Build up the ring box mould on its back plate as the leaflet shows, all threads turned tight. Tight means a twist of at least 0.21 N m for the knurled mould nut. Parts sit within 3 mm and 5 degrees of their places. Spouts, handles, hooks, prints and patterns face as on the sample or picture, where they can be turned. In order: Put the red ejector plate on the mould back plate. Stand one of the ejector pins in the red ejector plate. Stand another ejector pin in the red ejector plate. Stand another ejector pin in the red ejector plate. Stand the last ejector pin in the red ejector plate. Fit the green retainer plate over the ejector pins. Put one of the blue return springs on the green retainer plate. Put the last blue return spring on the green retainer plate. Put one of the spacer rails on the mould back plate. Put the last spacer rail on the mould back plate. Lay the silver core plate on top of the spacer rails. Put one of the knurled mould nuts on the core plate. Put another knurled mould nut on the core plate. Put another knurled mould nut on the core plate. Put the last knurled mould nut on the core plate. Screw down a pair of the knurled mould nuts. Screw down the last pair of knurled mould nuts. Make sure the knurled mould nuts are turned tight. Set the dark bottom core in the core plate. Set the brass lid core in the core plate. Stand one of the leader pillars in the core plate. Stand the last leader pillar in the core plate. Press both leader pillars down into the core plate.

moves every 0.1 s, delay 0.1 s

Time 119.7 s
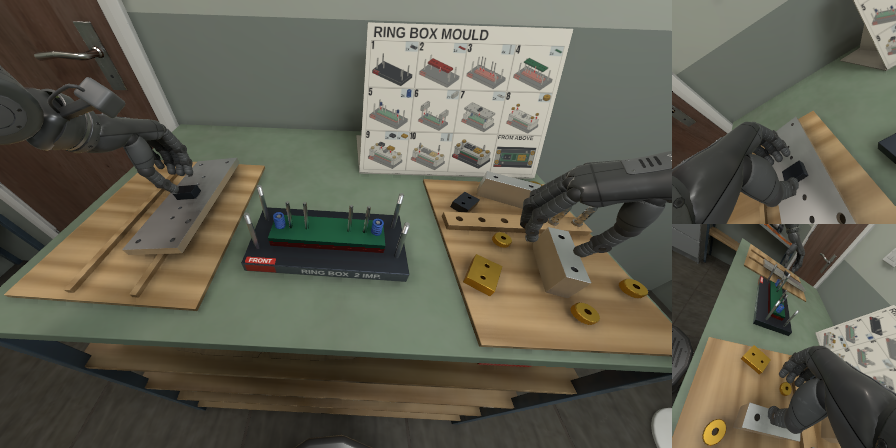C546 R580559303500600500410500544044t515517625i521576625m504576625r488577622l472579609e634544233 L428561341517598509494510401032t515477624i521430625m504430625r488429622l473427609e371533250 E496530

R518503496500490500500
hold
hold
R499499499
hold
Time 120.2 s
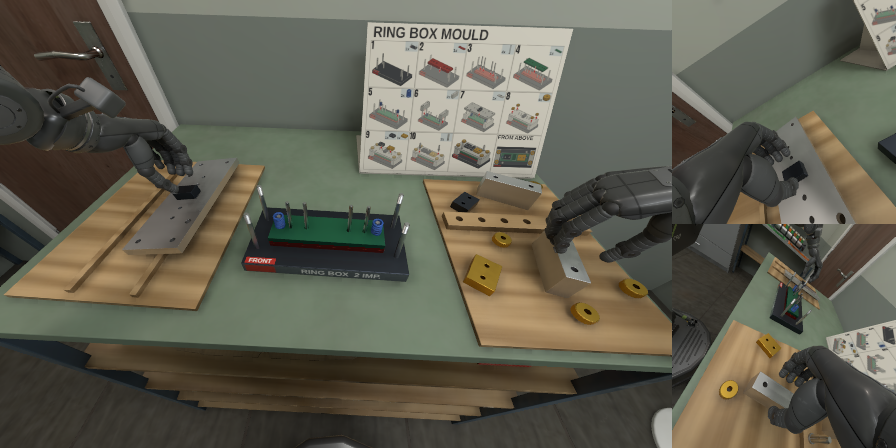C546 R586561302499600500406500533044t515517625i521576625m504576625r488577622l472579609e635545232 L428562341517598509494510401032t515477624i521430625m504430625r488429622l473427609e371533250 E496530

hold
hold
hold
R498499499
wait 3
R498506499
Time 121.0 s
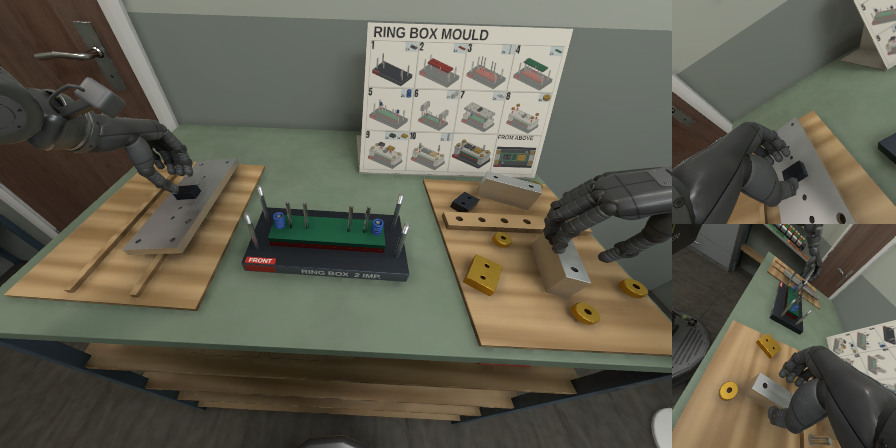C546 R586561302500600500406500533044t515517625i521576625m504576625r488577622l472579609e635545232 L428562341517598509494510401032t515477624i521430625m504430625r488429622l473427609e371533251 E496530

R496513499
R497515499
R498511499
R499506499
hold
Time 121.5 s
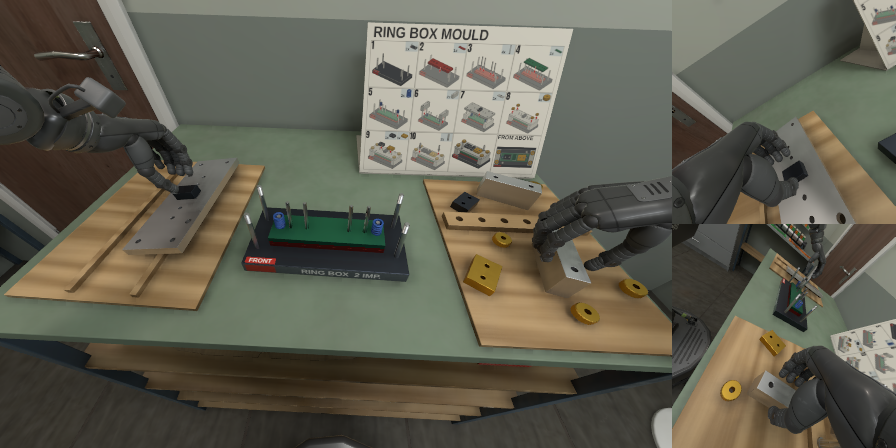C546 R585567302500600500406500533044t515517625i521576625m504576625r488577622l472579609e635546230 L428561341517598509494510401032t515477624i521430625m504430625r488429622l473427609e371533251 E496530

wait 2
Rt500506500i500495500m500494500r500494500l500494500
Rt500511500i500489500m500489500r500488500l500488500
Rt500512500i500489500m500488500r500488500l500488500
Rt500502500i500499500m500499500r500495500l501495500
Rt501509498i500498499m500499499r500498499l501498500
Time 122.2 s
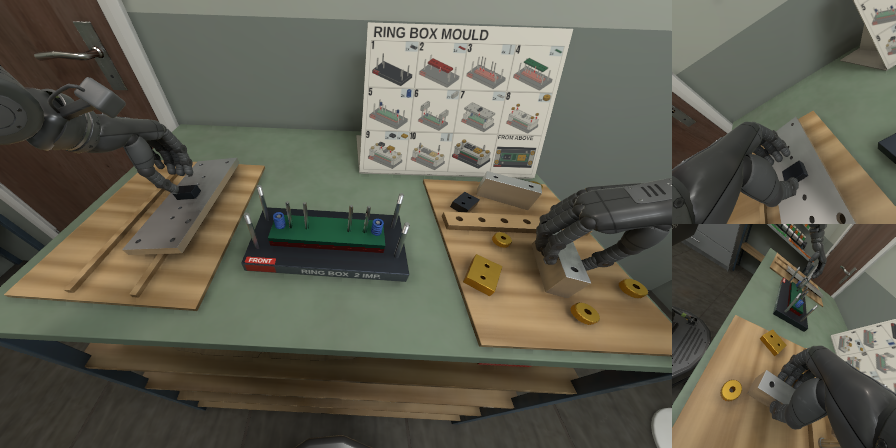C546 R585567302500600500406500533027t515525625i521567625m504567626r487566622l472567609e635546230 L428562341517598509494510401032t515477624i521430625m504430625r488429622l473427609e371533251 E496530

Rt502518494i499494498m500497498r500497499
Rt502524492i499490497m500494498r500496499
Rt501521493i500490497m500494498
Rt501521493i500487497m500492498r501496499l500498500
Rr501496499
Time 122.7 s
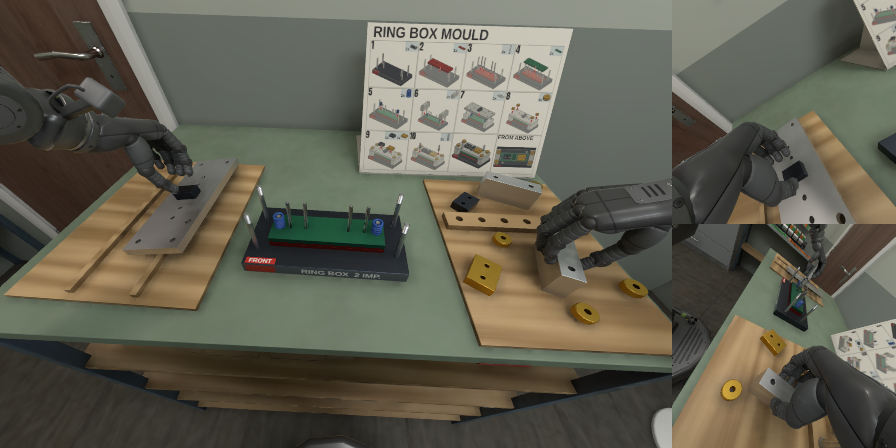C546 R585567302500600500406500533024t516528624i521568625m504567625r487566622l473566609e635546230 L428561341517598509494510401032t515477624i521430625m504430625r488429622l473427609e371533251 E496530

Rt500521493
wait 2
R499496499
R499493499
R499485499
R499475499
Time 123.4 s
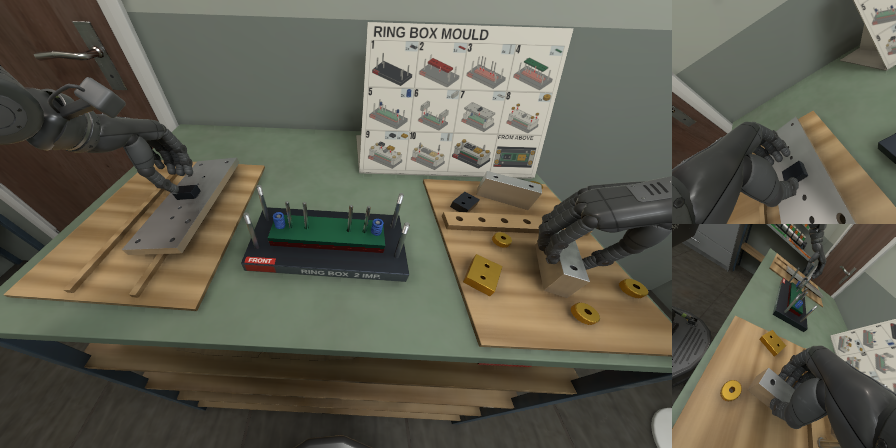C546 R585565302500600500406500533024t516528624i521568625m504567626r488565622l473565609e635545231 L428561341517598509494510401032t515477624i521430625m504430625r488429622l473427609e370533250 E496530

R498462499
R495453499501499499500
R482452501501498499500t499522493e493484526
R467459503500497500500e491479530 Le500498500
R452474504500496500500e488479531
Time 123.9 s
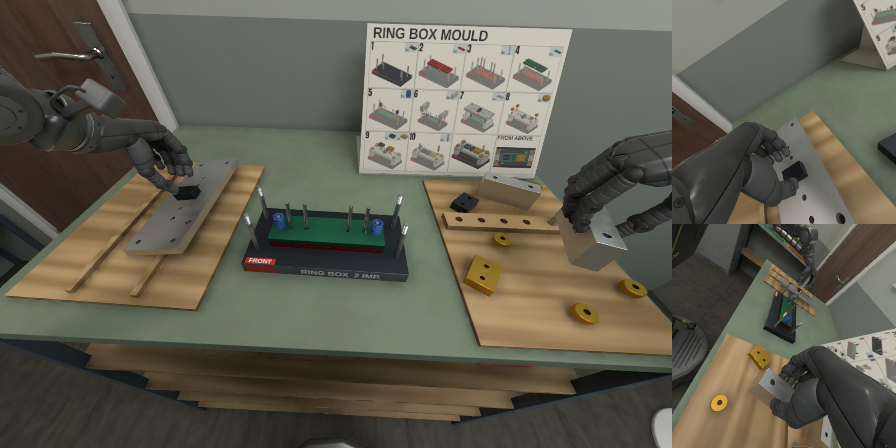C546 R578546303500600500405500531024t516528624i521568625m504567626r488566622l473565609e632540242 L428562341517598509494510401032t515477624i521430625m504430625r488429622l473427609e370533251 E496530

R445488505500495500500e487481531
R442495506500495500500
R441495506500495500500
R441496505500495500500
R441497505501495501500
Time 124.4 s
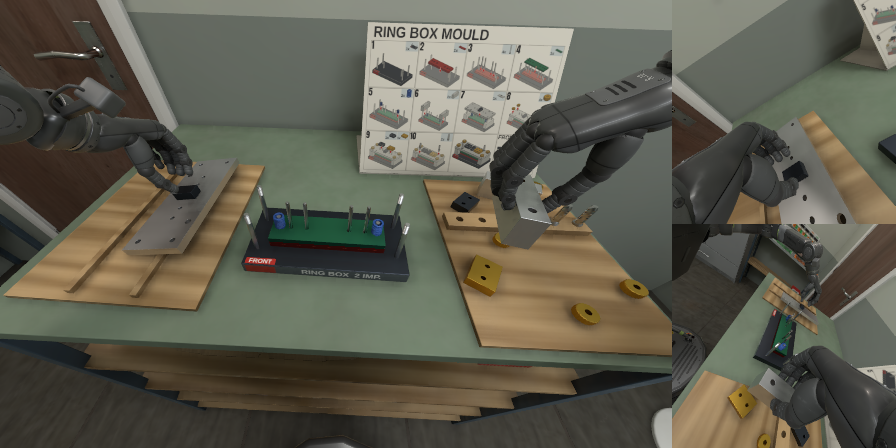C546 R550542306501600500403501522024t516528624i521568625m504567626r488566622l473565609e624530258 L428561341517598509494510401032t515477624i521430625m504430625r488429622l473427609e371533250 E496530

R442496506501495501500t498522493m501493497e473481534
R443496506501495501500e471482533
R442495506500496500500e467481533
R442496506500496501500e463485534
R442495506501495501500e461485531
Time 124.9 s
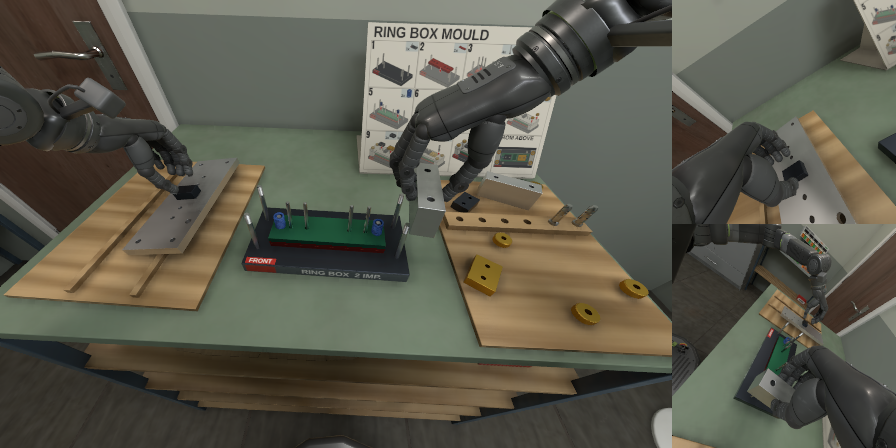C546 R518541310500600499401500514024t515527624i521567625m504567625r488566622l473565609e609521275 L428562341517598509494510401032t515477624i521430625m504430625r488429622l473427609e371533250 E496530

R442496506501495501500e456485530
R443496506501495500500e455487527
R443496506501495500500e453490525
R443496506500495501500e449491523
R443495506500495501500e448491519
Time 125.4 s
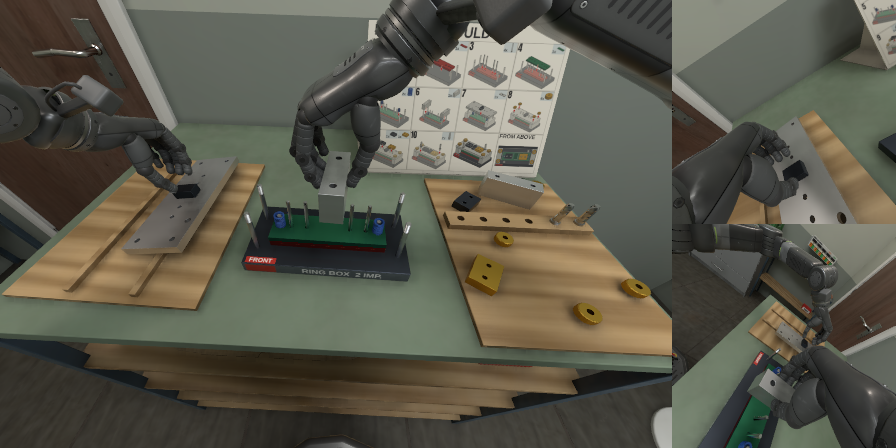C546 R492540313500600500400500505024t515527624i521567625m504567625r488566622l473565609e586515288 L428561341517598509494510401032t515477624i521430625m504430625r488429622l473427609e371532250 E496530

R446496505501495501500
R450498504501494500500
R461501504
R472503503
R486505501501500501500
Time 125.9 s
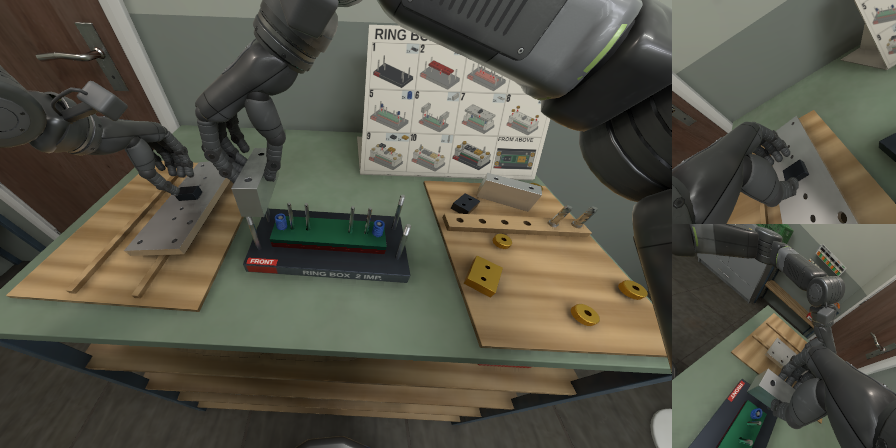C546 R470541317500600500400500498024t515527624i521567625m504567625r488566622l473565609e564514295 L428562341517598509494510401032t515477624i521430625m504430625r488429622l473427609e371533250 E496530

R495506499
R500504499
hold
hold
hold
hold
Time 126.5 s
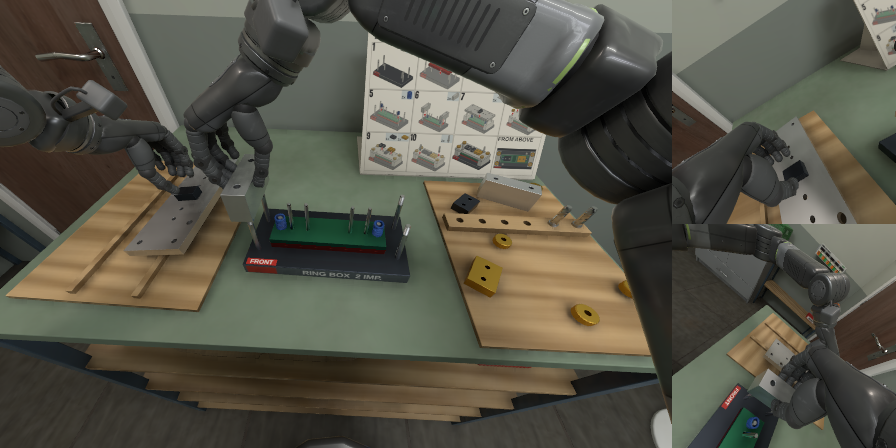C546 R468544317500600500400500498024t515527624i521567625m504567625r488566622l473565609e563516296 L428562341517598509494510401032t515477624i521430625m504430625r488429622l473427609e371533250 E496530

R502497499
R503497499
Re501497498
hold
hold
Rt500522493
